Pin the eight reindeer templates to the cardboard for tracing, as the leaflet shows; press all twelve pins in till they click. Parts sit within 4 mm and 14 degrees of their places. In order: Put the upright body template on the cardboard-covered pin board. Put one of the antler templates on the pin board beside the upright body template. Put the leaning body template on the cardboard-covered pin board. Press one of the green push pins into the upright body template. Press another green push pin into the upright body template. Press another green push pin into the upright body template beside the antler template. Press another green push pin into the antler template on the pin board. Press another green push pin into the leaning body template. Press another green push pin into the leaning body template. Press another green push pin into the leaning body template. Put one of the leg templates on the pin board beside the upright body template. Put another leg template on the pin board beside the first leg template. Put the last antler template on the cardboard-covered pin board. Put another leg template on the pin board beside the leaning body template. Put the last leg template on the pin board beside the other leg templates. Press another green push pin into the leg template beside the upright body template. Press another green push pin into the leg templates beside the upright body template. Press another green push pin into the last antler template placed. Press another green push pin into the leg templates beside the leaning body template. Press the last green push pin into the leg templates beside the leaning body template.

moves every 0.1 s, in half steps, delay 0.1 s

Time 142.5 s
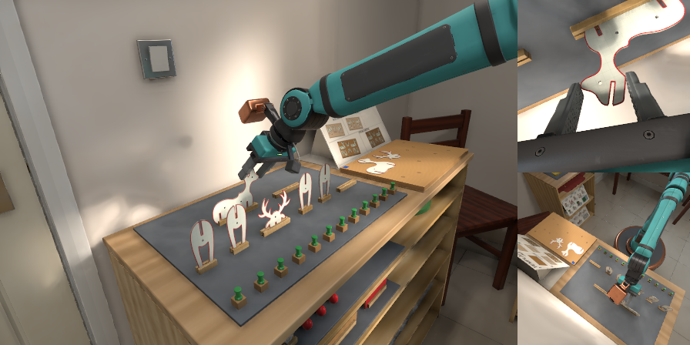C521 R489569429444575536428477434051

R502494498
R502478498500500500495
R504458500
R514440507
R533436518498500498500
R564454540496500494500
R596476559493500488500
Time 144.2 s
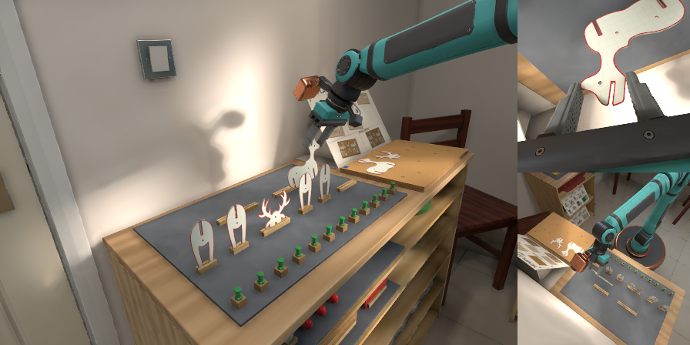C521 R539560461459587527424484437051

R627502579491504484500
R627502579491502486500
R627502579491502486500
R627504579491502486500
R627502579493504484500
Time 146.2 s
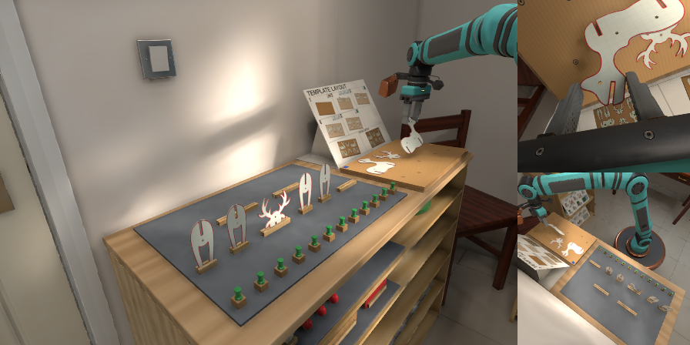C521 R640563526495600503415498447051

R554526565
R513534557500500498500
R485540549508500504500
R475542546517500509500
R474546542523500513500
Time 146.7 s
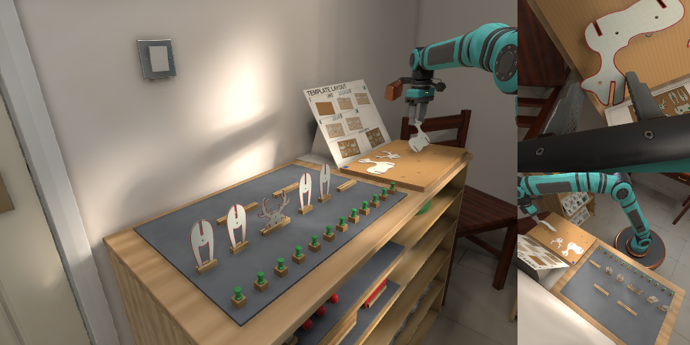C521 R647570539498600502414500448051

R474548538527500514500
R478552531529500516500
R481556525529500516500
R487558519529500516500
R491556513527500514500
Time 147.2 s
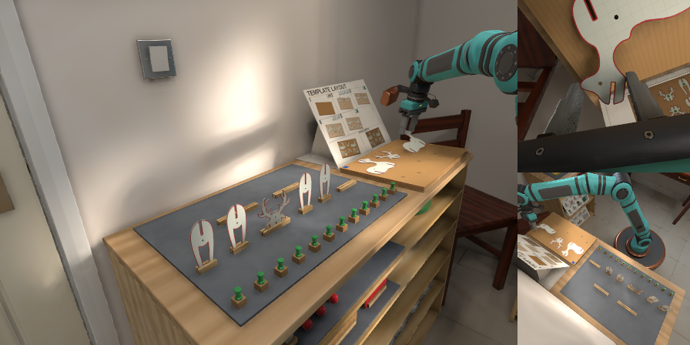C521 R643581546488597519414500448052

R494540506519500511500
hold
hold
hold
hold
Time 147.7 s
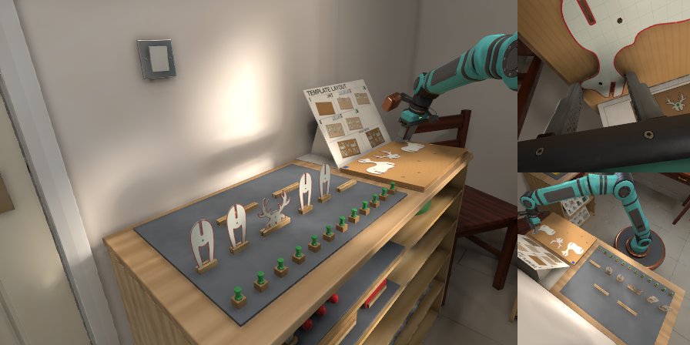C521 R642587548482594529415500448051

hold
R498496498
R496496496
R494494496
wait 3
R500498498
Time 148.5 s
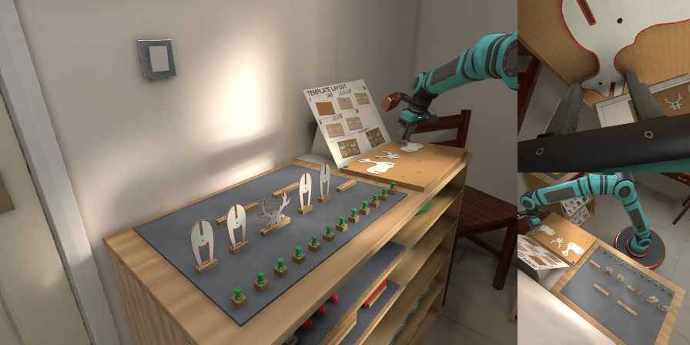C521 R642587548482594529414500448051

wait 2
R502500496
R502502496502498500500
hold
R500500496
R498498496500500500500
hold
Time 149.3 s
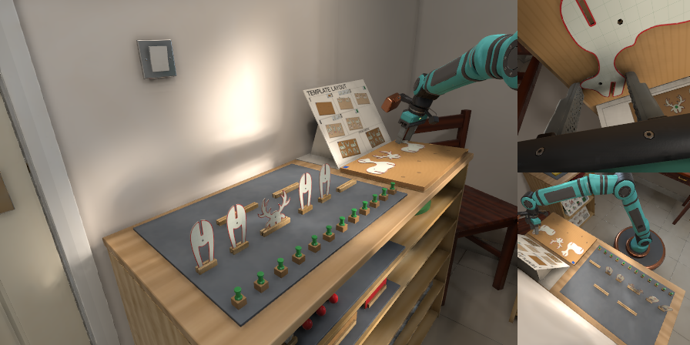C521 R642588547482594529415500447051

hold
R500496498500500500510
R500496498500500500506
hold
hold
R498492496
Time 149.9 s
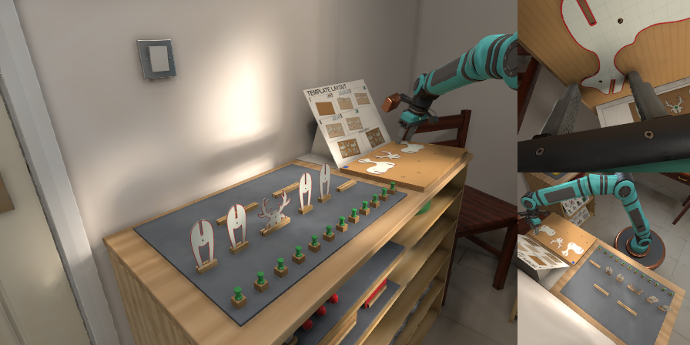C521 R642588547482594529415500448057

R495474490500502500500
R489456477498508500500
R471456442496520498500
R452470405494530496500
R437484377490540495500
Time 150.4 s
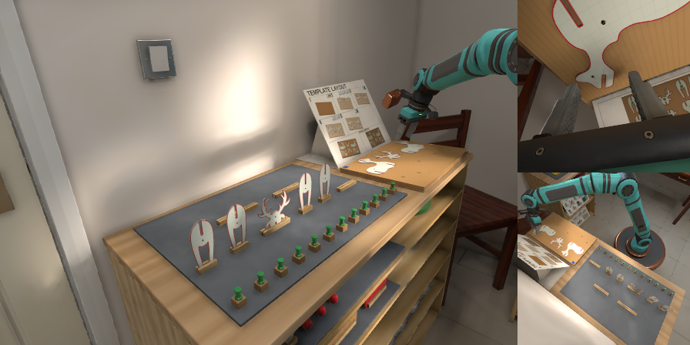C521 R639583543484594529412499453057

R432490366490542495500
R430492364488544495500
R432494364488544497500
R430492362488546497500
R430492362486546499500
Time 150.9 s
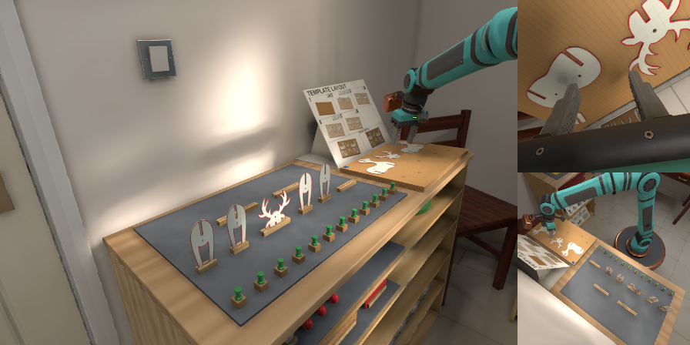C521 R625582514496597524401500484057

R430492362486544499500
R430492364486544501500
R430494364486544501500
R430494362488544501500
R430494362488544503500
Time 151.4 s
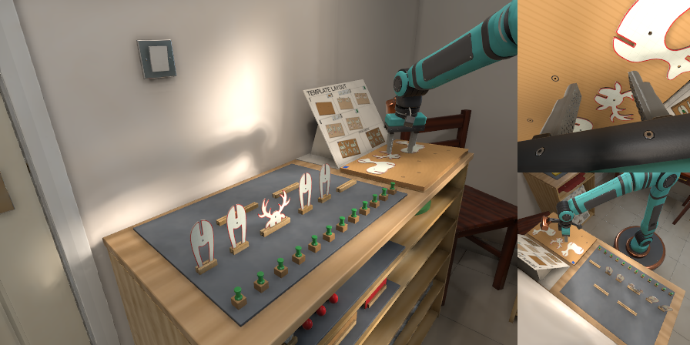C521 R611581486502599516401500516057

R430492362488544503500
R430492362486546505500
R430492362486546505500
R428494362486544507500
R428494364488544507500
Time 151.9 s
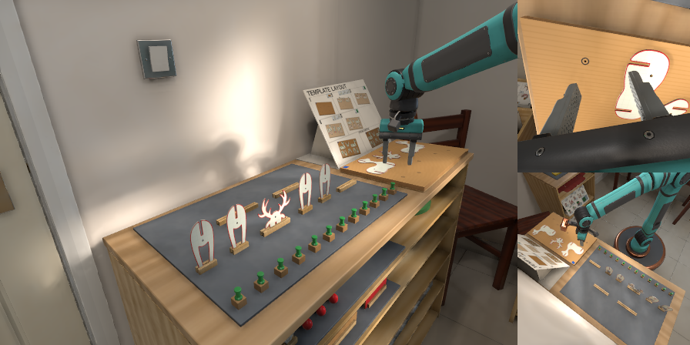C521 R597580459503600507411500546057

R432504372488542507500
R441516385490538507500
R457538418492526506500
R475550451494514504500
R489542481
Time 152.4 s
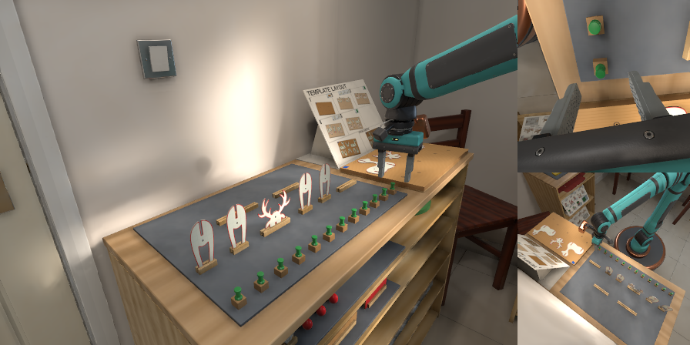C521 R586584438501600501425500566057

hold
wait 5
R502498498
hold
R502500500
hold
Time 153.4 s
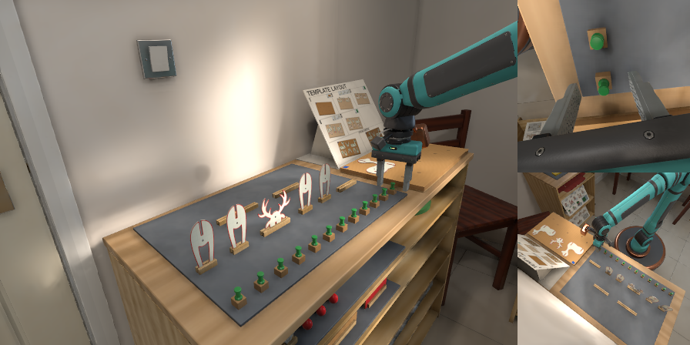C521 R586588437500600500425500566057

hold
R500498498500500500460
R500496498500500500460
R500496498500500500460
R500498498500500500468
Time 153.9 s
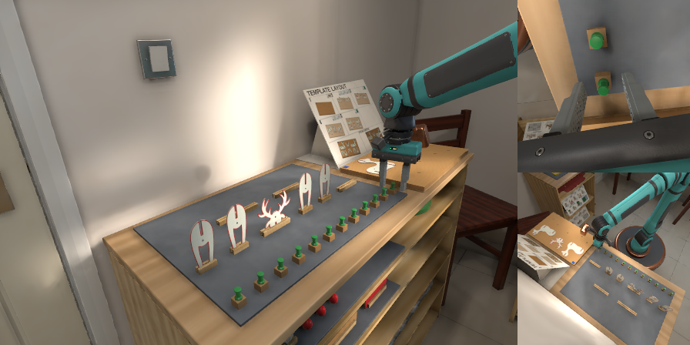C521 R586588438500600500425500566022

hold
hold
R500488498
R500468498
R500446502
R500428508
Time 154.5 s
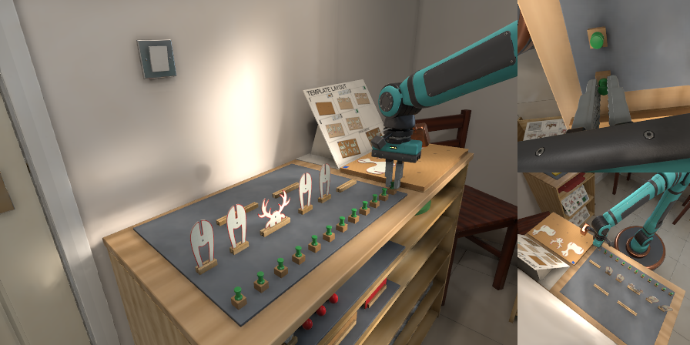C521 R586586438500600500425500566011

R502436534
R504458574
R504484612
R506502636500500500500
R506508644
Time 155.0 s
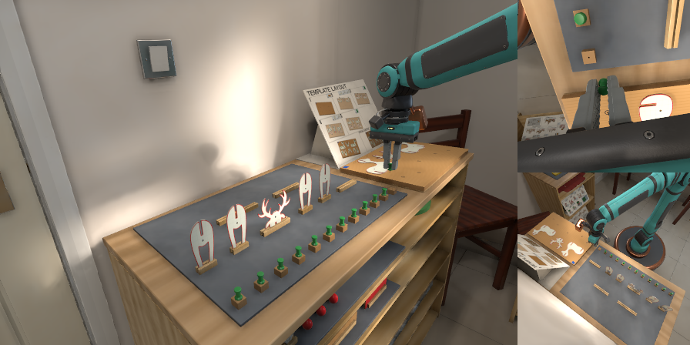C521 R586576450500600499425501566011

R508508644
R507518622
R505534586
R501538546
R501526516
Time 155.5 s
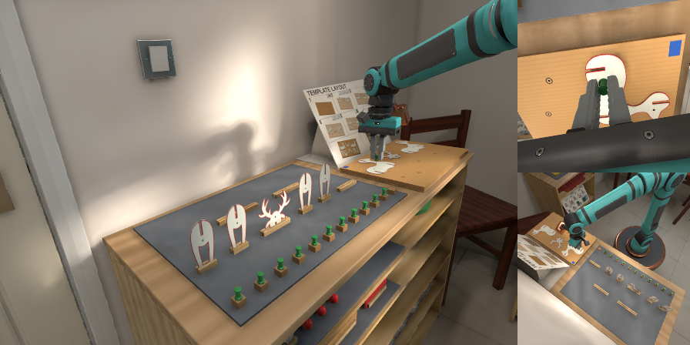C521 R587581475500600499425501566011

R500510504
hold
hold
hold
R500502498
R502506498
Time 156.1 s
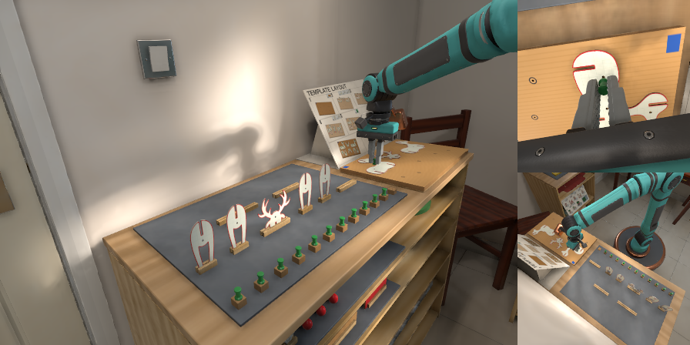C521 R587583476500600500425500566011

R502510498
R502512498
R502512496
R500512496
R500514496
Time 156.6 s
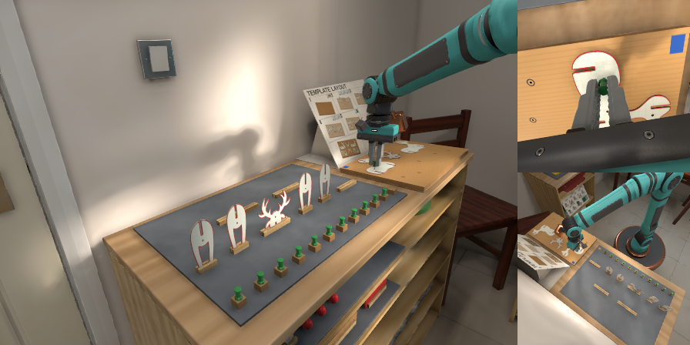C521 R587585476500600500425500566011

R500516496
R500518496
R500518498
R500514498
R500502498
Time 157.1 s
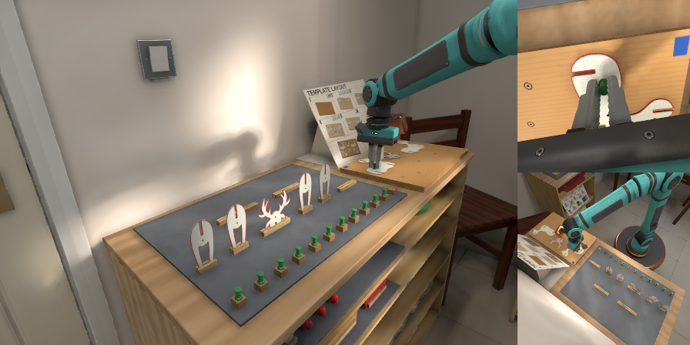C521 R587588476500600500425500566011

R500500498
hold
hold
R500498498
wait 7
R500498498500500500515
hold
hold
hold
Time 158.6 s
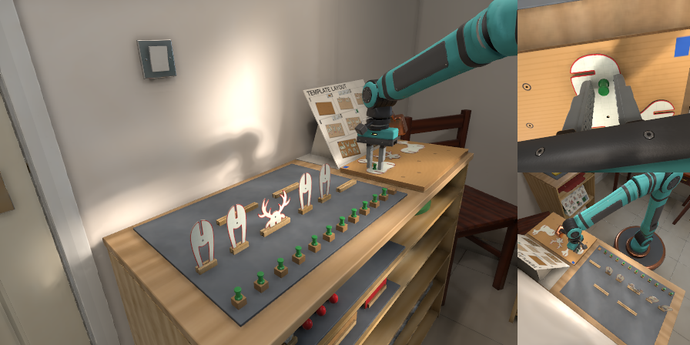C521 R587588476500600500425500566026

R500494498
R500476494
R497452488
R489446455
R479458411
R471476373
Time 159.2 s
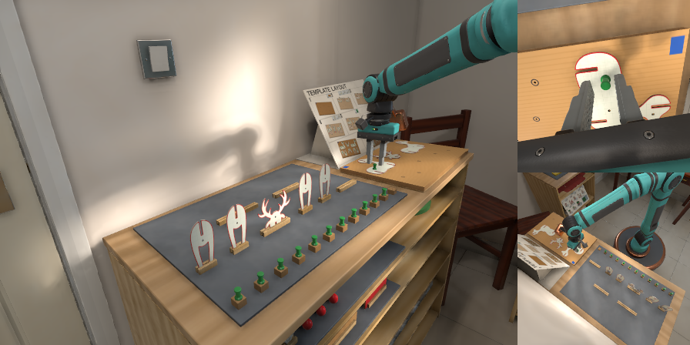C521 R587582473500600500425500566026

R466488356
R465492352
R465496352
R468504358
R470516369
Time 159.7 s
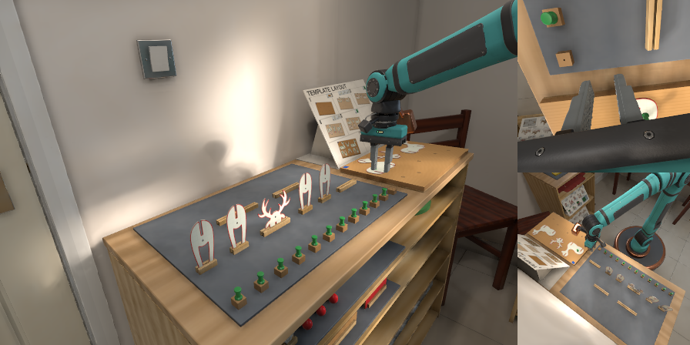C521 R580580445500600500425500566026

R476534401
R486550439
R494546472
hold
hold
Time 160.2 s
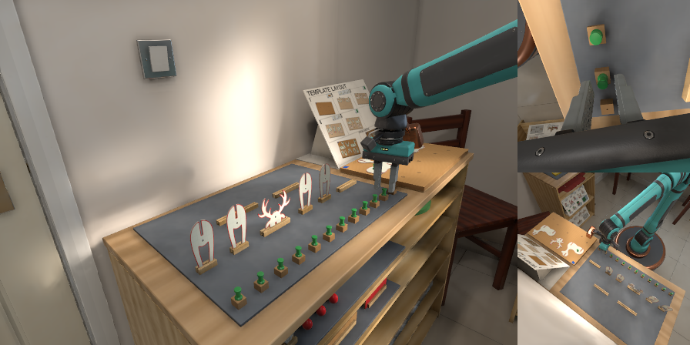C521 R576587429500600500425500566026

hold
hold
R500498500500500500474
hold
hold
hold
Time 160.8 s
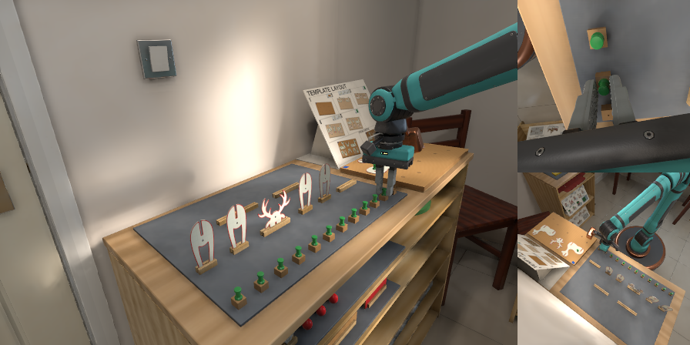C521 R576588429500600500425500566011

R502490498
R502472498
R502452500
R502434504
R509434522
